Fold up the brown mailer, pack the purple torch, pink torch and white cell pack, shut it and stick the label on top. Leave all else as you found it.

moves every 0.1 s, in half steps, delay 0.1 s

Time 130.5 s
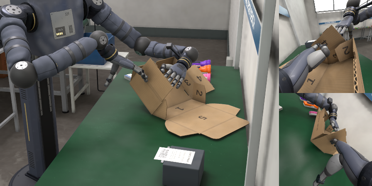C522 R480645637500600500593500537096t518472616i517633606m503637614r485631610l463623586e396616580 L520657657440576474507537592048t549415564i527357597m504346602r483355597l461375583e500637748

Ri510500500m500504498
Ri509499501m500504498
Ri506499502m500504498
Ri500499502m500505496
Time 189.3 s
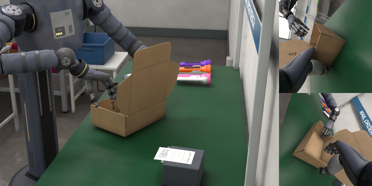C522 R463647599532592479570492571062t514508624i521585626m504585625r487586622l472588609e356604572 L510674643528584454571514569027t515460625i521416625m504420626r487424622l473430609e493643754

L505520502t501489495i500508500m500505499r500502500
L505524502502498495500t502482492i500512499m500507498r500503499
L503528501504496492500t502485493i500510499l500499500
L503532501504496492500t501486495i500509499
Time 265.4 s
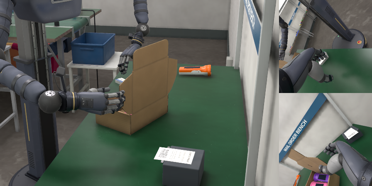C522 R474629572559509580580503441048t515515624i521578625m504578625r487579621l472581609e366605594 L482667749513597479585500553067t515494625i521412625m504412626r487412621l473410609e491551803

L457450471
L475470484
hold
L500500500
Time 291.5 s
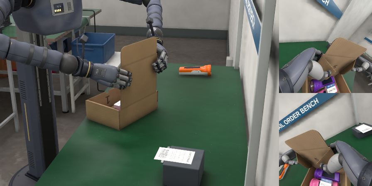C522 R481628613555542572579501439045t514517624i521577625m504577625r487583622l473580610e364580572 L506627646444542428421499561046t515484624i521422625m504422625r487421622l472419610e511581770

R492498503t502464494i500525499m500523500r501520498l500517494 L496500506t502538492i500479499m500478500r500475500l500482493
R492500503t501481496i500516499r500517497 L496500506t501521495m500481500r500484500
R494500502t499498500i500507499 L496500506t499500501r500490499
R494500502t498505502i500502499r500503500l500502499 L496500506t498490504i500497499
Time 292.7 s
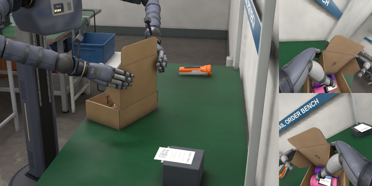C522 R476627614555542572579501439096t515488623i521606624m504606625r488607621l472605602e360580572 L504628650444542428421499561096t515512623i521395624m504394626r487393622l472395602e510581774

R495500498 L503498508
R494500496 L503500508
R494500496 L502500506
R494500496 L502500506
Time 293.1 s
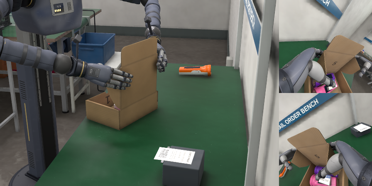C522 R475627613555542572579501439096t515488623i521606624m504606625r488607621l472605602e359580572 L504628651444542428421499561096t515512623i521395624m504394626r487393622l472395602e509581775

R494500496 L503500508
R494500496 L503500508
R494498496 L502500506
L501500504
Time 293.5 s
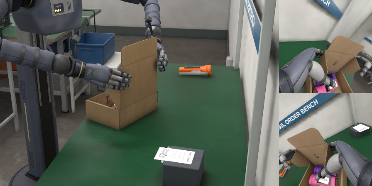C522 R474628612555542572579501439096t515488623i521606624m504606625r488607621l472605602e357580572 L505628653444542428421499561096t515512623i521395624m504394626r487393622l472395602e508581777

hold
R500500500
hold
R499500498 L501500502
R490500485501490497500 L510500515
R479500467503480497500 L524500531
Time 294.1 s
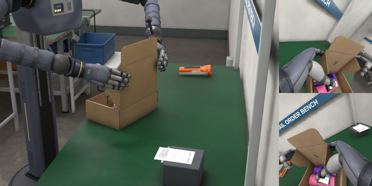C522 R474627612555542572579501439096t515488623i521606624m504606625r488607621l472605602e356580572 L505628653444542428421499561096t515512623i521395624m504394626r487393622l472395602e508582777

R470504454504474499500 L533500543
R466502449504470499500 L538502552
R469494452502470499500 L536524544502508499500
R476486460498474501500 L525560523502520499500
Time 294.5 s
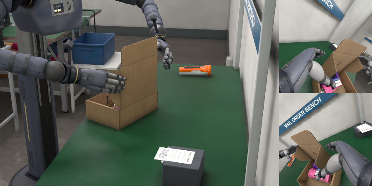C522 R467628603541540582589501455096t515488623i521606624m504606625r488607621l472605602e349589577 L512628662444542428421499561096t515512623i521395624m504394626r487393622l472396602e502585785

R491476476491486505500 L513588501501528497500
R507462495483502511500 L506602493501532497500
R514450510475512513500 L504602494502532495500e498564432
R514444516473516512500 L504600494502532495500e503554422
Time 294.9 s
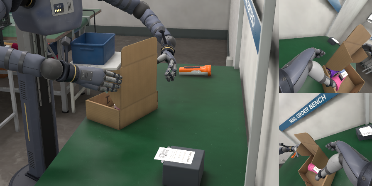C522 R464623598531547583593502464096t515488623i521606624m504606625r488607621l472605602e350584575 L515645665432544441434499575096t515512623i521395624m504394626r487393622l472396602e498599779

R516444515473518512500 L495584487503528497500e502544425
R516450515475518513500 L472558472503518497500e499532445
R516450515475516513500 L464534466501510497500e498520465
R518448515473518512500 L477516479
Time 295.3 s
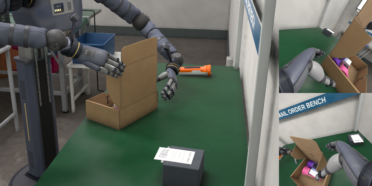C522 R468612601534565567588503452096t515488623i521606624m504606625r488607621l472605602e351568571 L512663662423546456450500587096t515512623i521395624m504394626r487393622l472396602e498609764

R521448516470518511500 L493504494
R527458520469518509500
R531474520468516506500
R534488524467512502500
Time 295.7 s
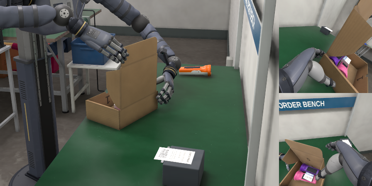C522 R473602604536583543580497440096t515488623i521606624m504606625r488607621l472605602e362563569 L509665659422546457452500588096t515512623i521395624m504394626r487393622l472396602e498611761

R535500525465510498500
R536504527464510496500
R536506529465510498500
R536506529463508499500e590502513
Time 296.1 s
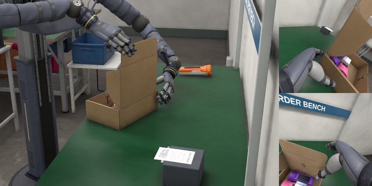C522 R480601608539590520575482436096t515488623i521606624m504606625r488607621l472605602e375564569 L509665659422546457452500588096t515512623i521395624m504394626r487393622l472396602e498611761

R536508529463508499500e590500518
R540508532465508498500e595502527
R544510539467508497500e601508537
R556516552469506497500e607510548
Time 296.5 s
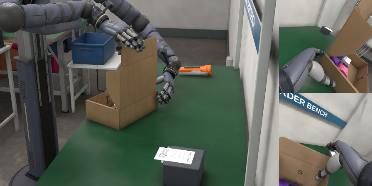C522 R489603614541591493571464439096t515488623i521606624m504606625r488607621l472605602e396565573 L509665659422546457452500588096t515512623i521395624m504394626r487393622l472396602e498611761

R566524563473504497500e610516561
R573526569476502498500e606520574
R567524565478500499500e592514575
R538514539487500499500
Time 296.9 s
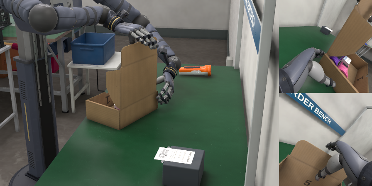C522 R503607626542587473568450446096t515488623i521606624m504606625r488607621l472605602e419568586 L509665659422546457452500588096t515512623i521395624m504394626r487393622l472396602e498611761

hold
hold
hold
hold
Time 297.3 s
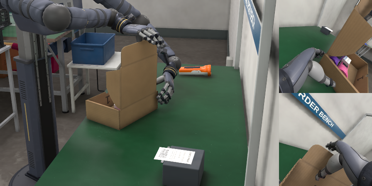C522 R508609630543585468567447449096t515488623i521606624m504606625r488607621l472605602e426569592 L509665659422547457452500588096t515512623i521395624m504394626r487393622l472396602e498611761

L501500502500502500500
R503500501 L503502501
R502500499
hold
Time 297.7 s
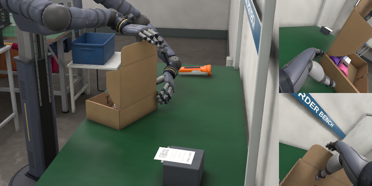C522 R508609630542585468567447449096t515488623i521606624m504606625r488607621l472605602e426569592 L510665659422547458453500588096t515512623i521395624m504394626r487393622l472396602e498611761

hold
R501500502
hold
R497512503497500499500
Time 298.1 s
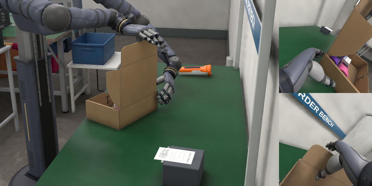C522 R508609630542585468567447449096t515488623i521606624m504606625r488607621l472605602e426569592 L510666659422547458453500588096t515512623i521395624m504394626r487393622l472396602e498611761

R489530506496498495500
R491532503491498488500
R499520498486500480500
R505510496483500478500e509510512
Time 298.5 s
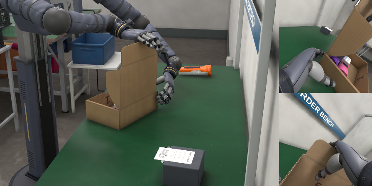C522 R507614631547581465565442452096t515488623i521606624m504606625r488607621l472605602e426572593 L510666659422547458453500588096t515512623i521395624m504394626r487393622l472396602e498611761

R509504495484500480500
R511504494487500483500
R511504494490500485500l500499501
R509508495490500485500
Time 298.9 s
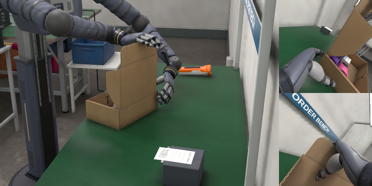C522 R509614630558569456556428459096t515487623i521606624m504606625r488607621l472605602e427574595 L510665659422547458453500588096t515512623i521395624m504394626r487393622l472396602e498611761

R507510495489500483500e496534508
R500516500491500486500t501503501e489546506
R491522503495502491500l500498501e490544508
R486528509498502494500t501503501e490542508
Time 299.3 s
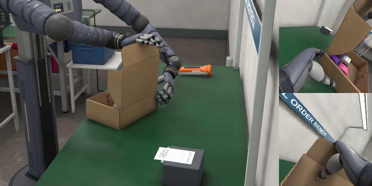C522 R510613629565559452548420465096t514486622i521606624m504606625r488607621l472606601e426579596 L509665659422547458453500588096t515512623i521395624m504394626r487393622l472396602e498611761

R483536513l500497502e486550509
R480546514i500499501l499499501e480560510
R477550517t500499500l500498501e477564513
R477544517i500500501l501496502e475560513
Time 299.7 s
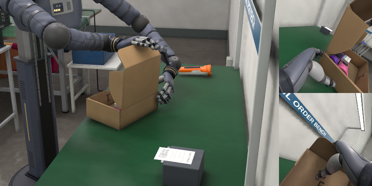C522 R505618633565558451548419466096t515489623i521606624m504606625r488607621l471606601e424588597 L509665659422547458453500588096t515512623i521395624m504394626r487393622l472396602e498611761

R480542514e473558514
R489546506l501499501e471554515
R504550494l501499501e473548514
R511540490e480534510
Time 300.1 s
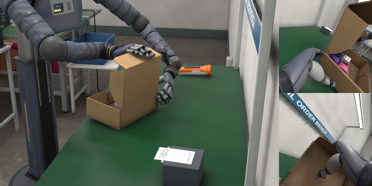C522 R501626636565558451546418466096t515488623i521604625m504606625r488607621l472603603e418600600 L509665659422547458453500588096t515512623i521395624m504394626r487393622l472396602e498611761

R506526493e489518504 Li500501501
Ri499495502m499497501 Li500500501
Ri499493503m499495502r500496502
R502516495501500504500i499492503
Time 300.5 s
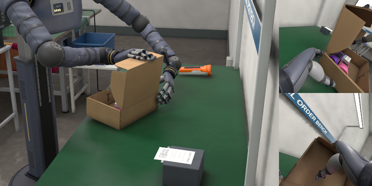C522 R502629635567556450545417467096t515488623i521611622m504610624r487610620l472603603e416604601 L509665659422547458453500588096t515512623i521394624m504394626r487393622l472396602e498611761

Ri500491503m500494502r500495502l500500499
Ri500490504m500493502r500494502 Li501498499
Rl500499501
R494492502509500512500t500508502i500495502m500496501r500497501
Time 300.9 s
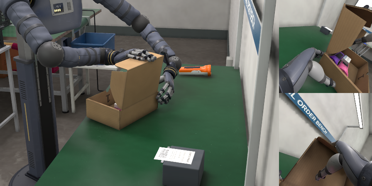C522 R502629635567555450545417467096t515488623i521610622m504609625r487609621l473602603e416604601 L509665659422547458453500588096t515512623i521396625m504394626r487393622l472396602e498611761

R485454510517500523500t500511501i500496501m500498500l499500500 Li500496499
R485436510524502530500t500509501i500498501r500499500l500501500e506470481 Li500496499
R488440507524502531500t500510500l500503498e512468485
R489456506522500530500t500503501i500499501m500498500e509476490
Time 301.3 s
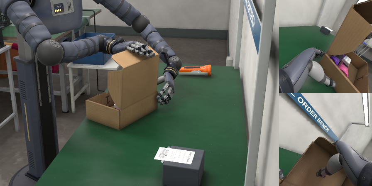C522 R500622637558569457555428459093t515498624i521606624m504607625r487606622l472602603e416601599 L510666659422547458453500588096t515512623i521394624m504394626r487393622l472396602e498611761

R493468505522500530500t500508501i500494502m500495500r500499500l500499501e509482495
R498472505524500530500t500503499i500496501r500496500l499496502e513484500
R497468510524500530500t500500499i500491501m500489500r500488500l500490505 Li500499500
R499460513521500528500t500501499i500488500m500488500r500488500l500492503
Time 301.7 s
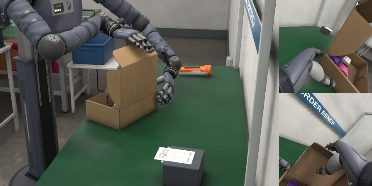C522 R497615639539587471570451448082t515505625i521602625m504603625r487605622l472600605e419596597 L510666659422547458453500588096t515512623i521395624m504394626r487393622l472396602e498611761

R498452518521500528500i500488500m500488500r500489500l500497502
R499450520522500530500t500508500i500499500m500499500r500495500l500499500e537460514
R501448519522500530500t500519499i500495501m500497500r500495500l500498501e538436505
R513454512521500528500t499500500i500497500m500497500l500496502e535428502
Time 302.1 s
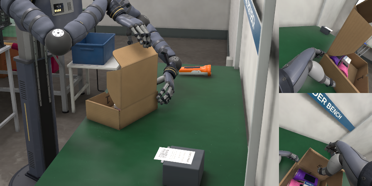C522 R496605643518597486578477442068t515507624i521590626m504590625r487591622l472593608e425590600 L510665659422547458453500588096t515512623i521394624m504394626r487393622l472396602e498611761

R532468501522500530500t500503500i500495500r500497500l500497501e530428502
R555482486522500530500t500490500i500499499e527426503
R574490475523500528500m500499500e527422509
R562496477518500521500l499503499e519442510
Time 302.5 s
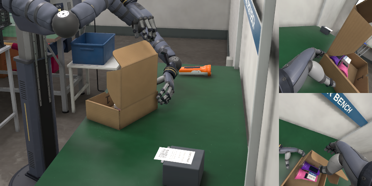C522 R502598644496600503580505440059t515513624i521586626m504588625r488588622l473587610e432574601 L510665659422547458453500588096t515512623i521394624m504394626r487393622l472396602e498611761

R527500488l499503499e508474505
Re499494498
Rl499504499
Rl500503499
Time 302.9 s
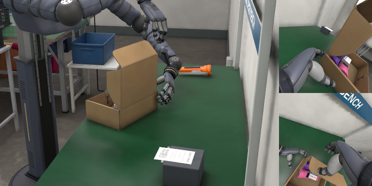C522 R510597641486598511579518441064t515507624i521587625m504587625r488587622l473586610e435566602 L510666659422546458453500588096t515512623i521394624m504394626r487393622l472396602e498611761

Rl500503499
R502502499
hold
hold
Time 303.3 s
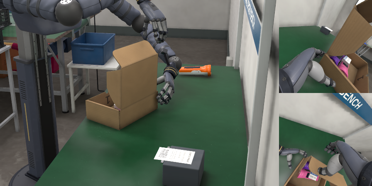C522 R510597641486599511579517441064t515507624i521587625m504587625r488587622l473589609e435566602 L510666659422547458453500588096t515512623i521394624m504394626r487393622l472396602e498611761

hold
hold
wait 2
R499500498
hold
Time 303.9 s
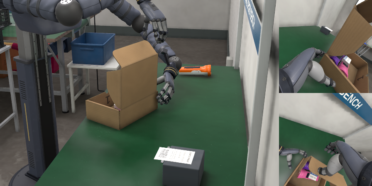C522 R510597641486599511579517441064t515507624i521587625m504587625r488587622l473589609e435566602 L510666659422547458453500588096t515512623i521394624m504394626r487393622l472396602e498611761

hold
R498520501502500506500 L496500501
R495552504506500511500 L494498502500498500500
R483560513508500510500 L493498505
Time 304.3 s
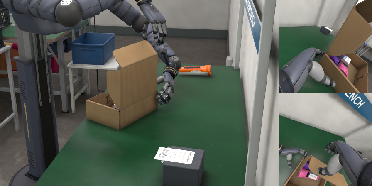C522 R509603641482598513578522441064t515507624i521587625m504587625r488587622l473589609e435569603 L509665659422547458452500588096t515512623i521394624m504394626r487393622l472396602e498611762

R468548523 L493498505
R456534531500500500500e487516488 L491498505
R448528538497502497500e487496483 L491498505
R446526539497500497500e488500485 L493500505
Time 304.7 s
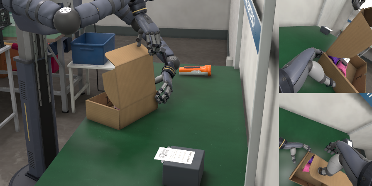C522 R502611646481597514578524441065t515507624i521587625m504587625r488587622l473589609e433574601 L508665660422547457452500588096t515512623i521394624m504394626r487393622l472396602e497610763

R448526538497500497500e493508494 L496500501
R452530537497500497500e495498493
R454534536497500497500t499499501e496502495
R457538533496500495500e496516500
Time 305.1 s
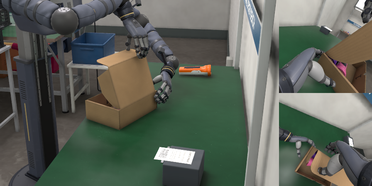C522 R490618656485598511578519441064t515507624i521587625m504587625r488587622l473589609e431574599 L507665661422547457452500588096t515512623i521394624m504394626r487393622l472396602e497610764

R460544530496500495500e498524505
R469544524495500491500
R475542518491500488500t500499500i500498500r500497500l500497500
R483542513490500489500t501506500i500496500m500498500r500494500l500494500
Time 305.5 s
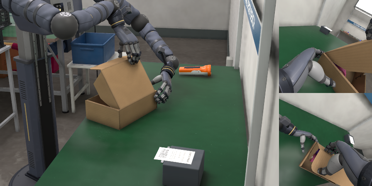C522 R484626661490599508579512440067t514505625i521587625m504587625r488587622l473589609e431578600 L507665661422547457452500588096t515512623i521394624m504394626r487393622l472396602e497610764

R492542507492500490500t501508500i500495500
R498542501492500490500
R504542494492500490500t501507500m500498500r500498500l500499500
R509540490492500490500t500508500i500498501m500498500r500498500l500498500
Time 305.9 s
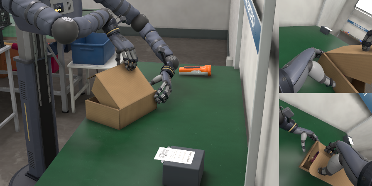C522 R482635662498600501580502440063t515506625i521583625m504585625r488582622l473583609e431582602 L507665661422547457452500588096t515512623i521393624m504394626r487393622l472396602e497610764

R511540490491500488500e500510506
R510540492489500487500t500508500i500499500e499520509 Li500501501
R510536492489500487500t500506500i500501500m500501500e495528510
R508526493492502490500t501506500m500501500 Li500504502
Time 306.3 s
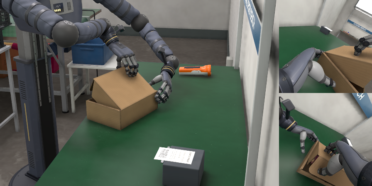C522 R483643661509599493580489441064t514503624i521582625m504584625r488580622l473581609e430587604 L507665661423547457452500587096t515512623i521391623m504394626r487393622l472396602e497610764

R508514493496502495500t501505500
Ri500501500 Li500504502
R504502494t501505500
Li500505502
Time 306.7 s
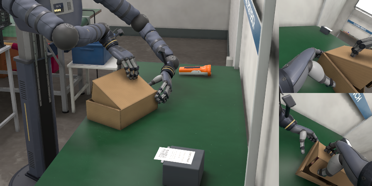C522 R484645661511599492579486440067t514502624i521583625m504585625r488580622l473581609e430589605 L507665661423547457452500587096t515512623i521392623m504394626r487393622l472396602e497610764

hold
Rt501505501
Li500504502
hold
Rt501507500
Rt501511500i500498500m500499500
Rt501512500i500497500
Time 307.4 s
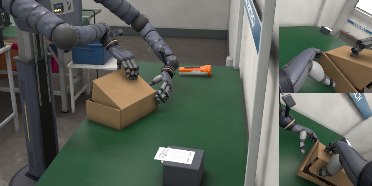C522 R484645660511599492579487440068t514501624i521584625m504585625r488580622l473581609e430589605 L507665661423547457452500587096t515512623i521394624m504394626r487393622l472396602e497610764

Rt501509501i500498500
Rt501506501i500499500
Rt501505501 Li500505502
Rt501504500
Ri500501500m500501500
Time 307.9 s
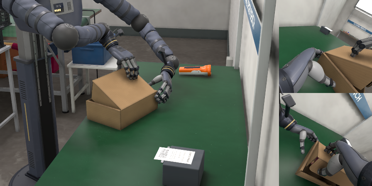C522 R484645660511599492579487440065t515503624i521583625m504584625r488580622l473581609e430589605 L507665661423547457451500587096t515512623i521394624m504394626r487393622l472396602e497610764

hold
hold
R501510497493498492500 Li501505501
R498520501487496483500t500504501
